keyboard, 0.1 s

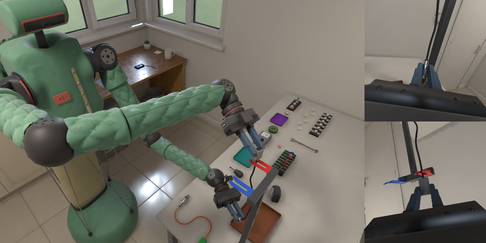R 225 507 489, 46 50 -74, 85 0 53, 24. L 233 895 482, 37 0 -93, -93 0 -37, 15. Camera 1055, 0 63 77, 100 0 0

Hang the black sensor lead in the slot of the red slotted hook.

R> d3 f3 s3 x24 L> d2 f4 s2 x15
